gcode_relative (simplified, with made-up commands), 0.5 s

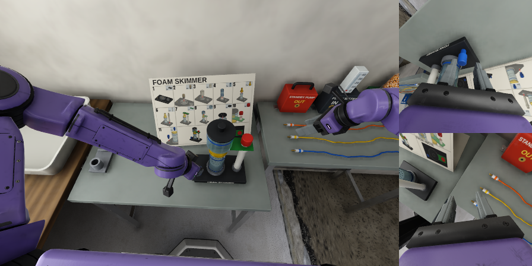R 526 -346 204, 35 31 -88, 68 -73 2, 48. L 408 36 89, 35 -27 -90, 61 79 0, 40. Base. Head 3 53. Camera 124 3 690, 59 3 -80, 5 -100 0

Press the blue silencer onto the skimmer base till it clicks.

T2 G91 G1 X30.3 Y83.6 Z41.2
